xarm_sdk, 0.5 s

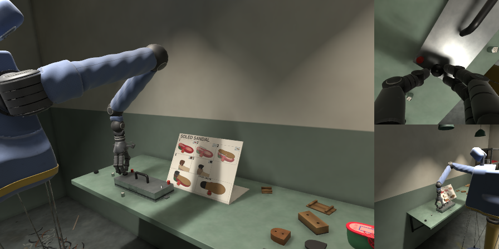R 630 51 83, 0 0 -100, -91 -42 0, 30, tips 0 -27 176, 15 26 178, -15 26 178. Base. Camera -291 -1168 620, 77 61 -20, 60 -79 -8
arm.set_servo_cartesian([629.5, 50.9, 83.3, -180.0, -0.2, -64.9])
arm.set_gripper_position(170)
arm.move_thumb(0.0, -27.1, 176.2)
arm.move_index(15.2, 25.7, 178.1)
arm.move_middle(-15.2, 25.8, 177.9)
base.move(0.0, 0.0, 0.0)

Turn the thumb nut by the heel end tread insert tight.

arm.set_servo_cartesian([627.9, 48.9, 83.2, -180.1, 0.1, -6.7])
arm.set_gripper_position(172)
arm.move_thumb(0.0, -27.4, 176.3)
arm.move_index(15.2, 26.1, 178.2)
arm.move_middle(-15.2, 25.7, 177.7)
